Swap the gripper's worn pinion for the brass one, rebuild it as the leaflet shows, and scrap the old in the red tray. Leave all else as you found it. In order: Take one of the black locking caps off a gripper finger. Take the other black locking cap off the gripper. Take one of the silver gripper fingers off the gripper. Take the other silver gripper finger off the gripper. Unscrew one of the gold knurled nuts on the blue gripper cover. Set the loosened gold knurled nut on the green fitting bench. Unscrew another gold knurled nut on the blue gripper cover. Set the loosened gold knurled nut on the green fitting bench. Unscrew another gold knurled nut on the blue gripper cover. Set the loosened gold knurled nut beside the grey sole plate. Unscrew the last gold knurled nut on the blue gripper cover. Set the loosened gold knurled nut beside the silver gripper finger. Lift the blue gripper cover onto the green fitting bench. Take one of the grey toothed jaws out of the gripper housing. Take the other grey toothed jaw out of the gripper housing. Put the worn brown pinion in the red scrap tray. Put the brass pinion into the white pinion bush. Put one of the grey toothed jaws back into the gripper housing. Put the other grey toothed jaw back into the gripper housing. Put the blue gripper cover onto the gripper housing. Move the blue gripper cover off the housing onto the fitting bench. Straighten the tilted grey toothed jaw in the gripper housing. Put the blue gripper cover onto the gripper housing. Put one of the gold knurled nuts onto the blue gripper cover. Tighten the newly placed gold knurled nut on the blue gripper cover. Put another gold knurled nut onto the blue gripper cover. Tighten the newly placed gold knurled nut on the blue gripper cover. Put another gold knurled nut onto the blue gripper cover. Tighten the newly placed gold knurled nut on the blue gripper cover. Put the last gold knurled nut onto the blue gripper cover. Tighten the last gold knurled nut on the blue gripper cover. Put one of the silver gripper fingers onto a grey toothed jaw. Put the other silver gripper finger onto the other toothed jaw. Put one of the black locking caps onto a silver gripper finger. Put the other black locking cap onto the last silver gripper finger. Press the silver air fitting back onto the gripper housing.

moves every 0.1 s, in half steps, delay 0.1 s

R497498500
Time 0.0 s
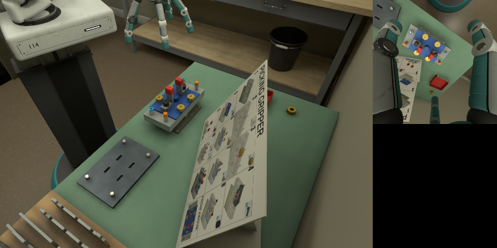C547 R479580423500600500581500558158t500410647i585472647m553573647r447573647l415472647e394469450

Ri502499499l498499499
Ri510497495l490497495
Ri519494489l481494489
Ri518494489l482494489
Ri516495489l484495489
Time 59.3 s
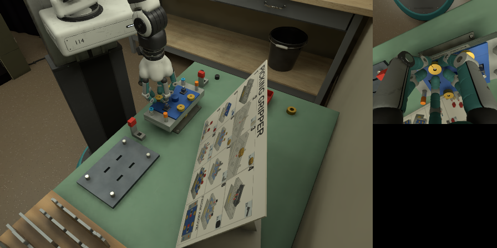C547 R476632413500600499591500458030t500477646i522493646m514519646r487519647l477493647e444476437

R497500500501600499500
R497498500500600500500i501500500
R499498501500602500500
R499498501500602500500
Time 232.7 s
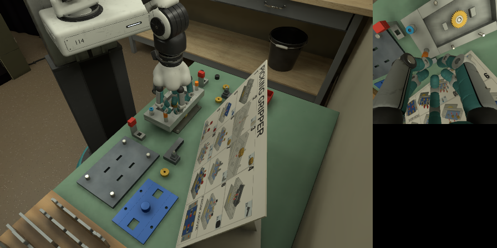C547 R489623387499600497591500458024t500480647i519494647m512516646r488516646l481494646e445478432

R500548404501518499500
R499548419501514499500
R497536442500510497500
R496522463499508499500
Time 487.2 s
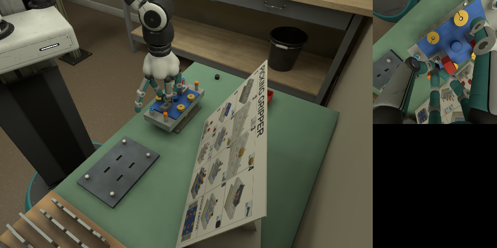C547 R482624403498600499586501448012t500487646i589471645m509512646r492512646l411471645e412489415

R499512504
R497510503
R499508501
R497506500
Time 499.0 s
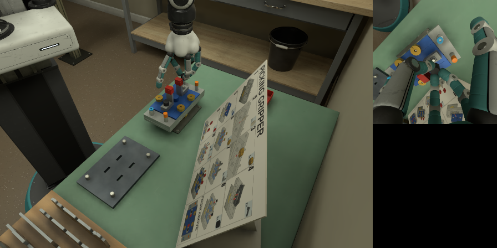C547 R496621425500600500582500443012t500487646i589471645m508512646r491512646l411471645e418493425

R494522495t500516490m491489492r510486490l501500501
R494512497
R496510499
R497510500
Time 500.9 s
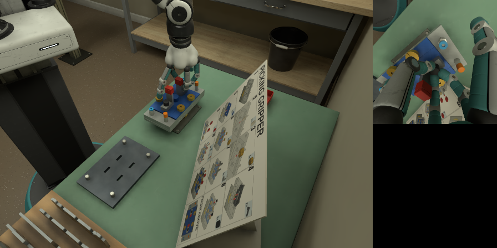C547 R496630425501600499582499443011t500487645i589471645m508512645r491512646l411471645e421497425

R497506500
R497500500
R497496500
R496492499
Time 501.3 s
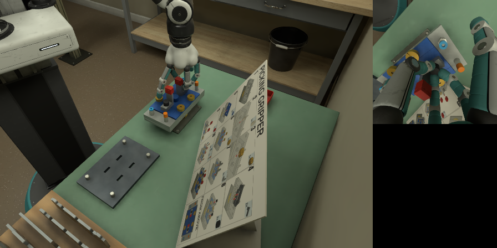C547 R496629425501600499582499443011t500487645i589471645m508512645r491512646l411471645e421497425

Rt499529477m484477480r518475477l501500501
R497492500t499524483i498500500m486481485r515478482l502500501
Rt499527480i499500500m485479483r517477480l501500501
Rt499530476m483477479r518474476
Rt499531475i501500500m482476478r519473475
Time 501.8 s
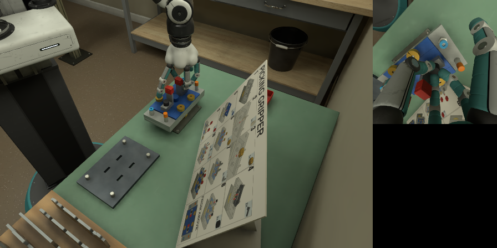C547 R496629424501600499582499443012t500487645i587471646m508512646r491512646l412471646e421496425

R497498500t499531475
R497500497t499525482m486481484r515479482
Rt500509495m495493495r505492495
Rt500499500i499500500m500501500r500501500
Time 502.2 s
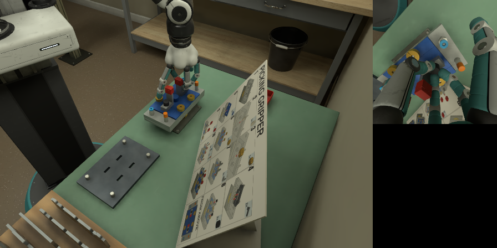C547 R496629424501600499582499443011t500487645i589471645m508512646r491512646l412471646e421496425

Rm500501500
Rm500501500r500501500
Rt500500499r500500499
Rt500498499i502499499m501502499r498502499l498499499
Rt500495500i510497495m503504500r497504500l491497495
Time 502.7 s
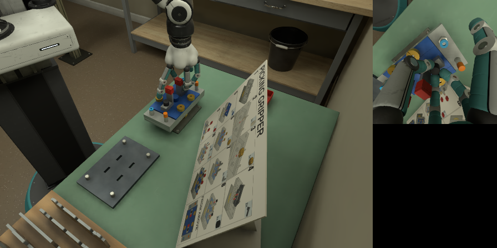C547 R496629424501600499582499443016t500484646i588471645m510514646r490514646l412471646e421496425

Rt500494500i516495491m504505500r497504500l487496492
Rt500496501m502503501l487496492
Ri513496491l487496491
Ri510497492l489497492
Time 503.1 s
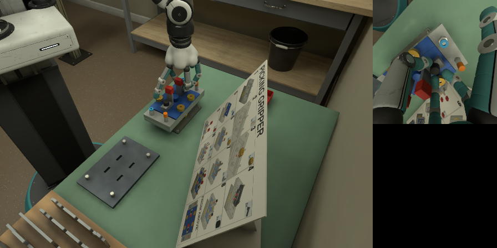C547 R496629424501600499582499443027t500479646i602467638m513518646r487517646l399467639e421496425

R497498500i508497493l490497492
Ri506498495
hold
R497496500
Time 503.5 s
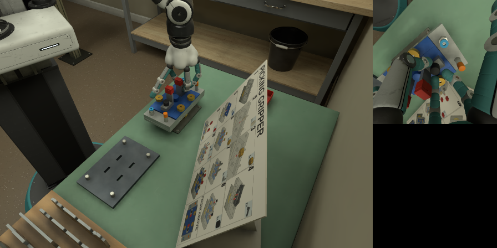C547 R496629424501600499582499443027t500479647i611464630m512518647r487518646l388464630e421496425

R499482501
R500470508500498500500
R498470531500486500500
R496482551500472500500
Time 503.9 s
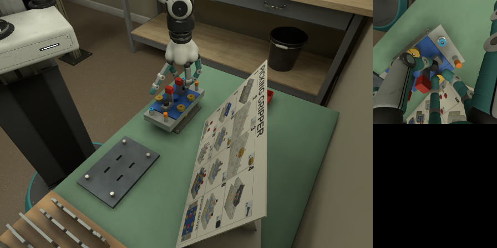C547 R496625425501600499583499444027t500479647i612463629m512518647r487518646l388464630e419495425

R496508554501470501500
R496530545501474501500
R495534526500484500500
R496526507501494499500
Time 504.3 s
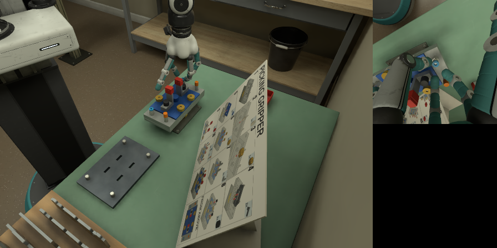C547 R496628436500600500593500463027t500479647i612463629m512518647r487518646l388464630e420496430

R497518500
R497514500500500500500t500502500m499498500r500499500
R497508500t500505500m497496500r502497500
Rm497495500
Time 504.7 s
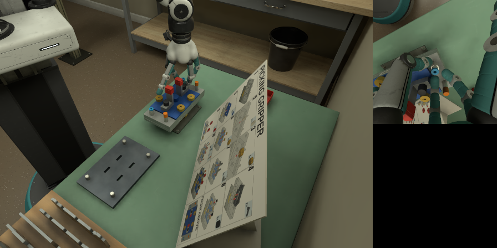C547 R495633436500600500593500464026t500480647i612463629m512517647r487518646l388464630e422498431

Rt500505500m497495500r503497500
Rt500505500m497495500r503496500
Rt500505500m497495500
Rt500505500m496495499r503496500
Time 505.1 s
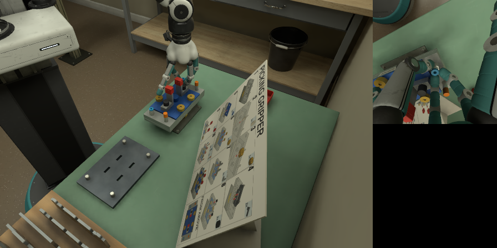C547 R495633436500600500593500464016t500485647i612463629m509512647r490514646l388464630e423499431

Rm499499499r503496500
Rt500500499r503496500
Rt500507496m496494496r503496497
Rt500518489i496502504m489485490r508488491l504501504
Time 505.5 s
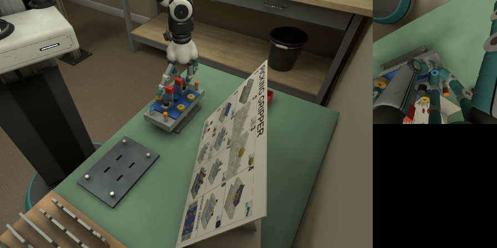C547 R495633436500600500593500464011t500488647i612463629m508511647r492511647l388464630e423499431

Rt500524484i494502505m486481486r511485487l506502505
Ri494502505
Rt500521486i494502505r511485488l506502505
Ri494502505l506502505
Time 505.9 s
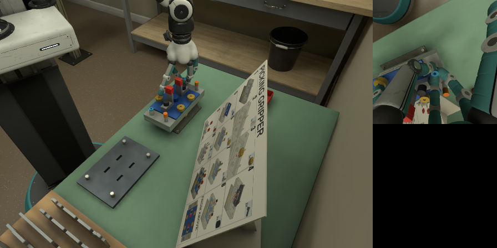C547 R496633437500600500593500464007t500490646i607465634m507509647r492510646l393465635e423499431

Ri494502504l506502505
Rt500520486i494502504l506502504
Rt500522484i494502504m486481485r513484486l504501503
R497500500t500524483i493502504m486480484r514483485l503501502
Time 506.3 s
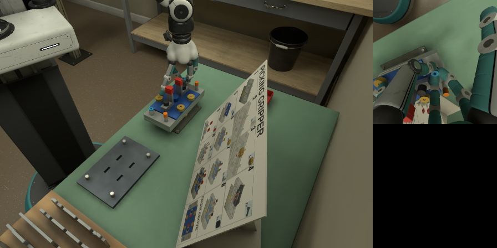C547 R496633437500600500593500464007t500490646i600467639m507509647r492510646l400468640e423499431

R497504500t500525481i493502504m485479482r515481483l504501502
R496508499t500528477i493502504m483476479r516479480l501500501
R496508499t500531474i494502503m481474476r518476477l502501501
R496508499t500532473m480473475r518475476l503501502
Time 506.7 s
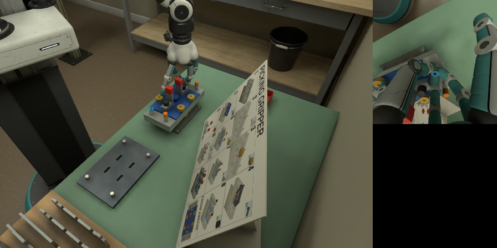C547 R496633437500600500593500464006t500491646i593470643m507509646r493510646l402468641e423499431

Rl502501501
Rl503501502
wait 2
R496512499
R496516499
Rm481474475r520476475l502501501
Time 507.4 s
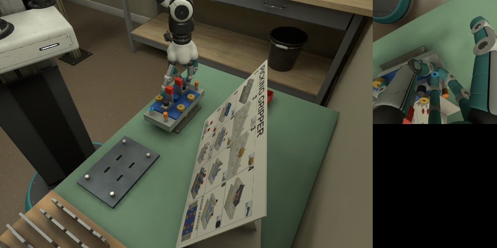C547 R496634437500600499593500464005t500491645i589471645m506509646r492510646l401468641e423499431

Rt500532473r518476477
hold
Rl504501502
Rl505501503
R496508496
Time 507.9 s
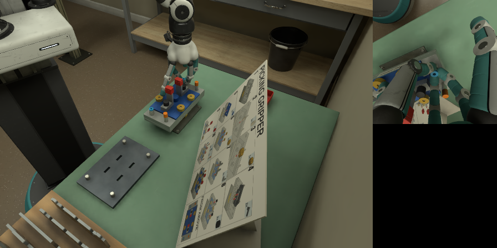C547 R496634437500600499593500464005t500491645i589471645m506508646r492510646l401468640e423500431

R496500496t500532472l506502504
R496494496
R496490496l505501503
R497488497l504501502
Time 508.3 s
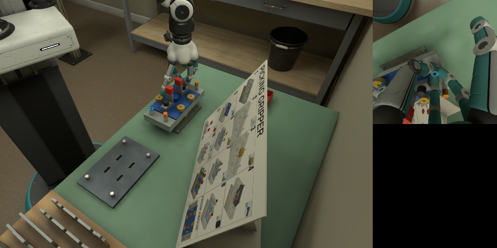C547 R496634437500600499593500464005t500491645i589471645m506508646r493510646l401468641e423499431

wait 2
R497490497l505501503
R497492497t500526480m484480482r514481483l504501502
Rt500509494m494493495r505493495l501500501
Rt500499500m500501500r500501500l500500499
Rl499500500
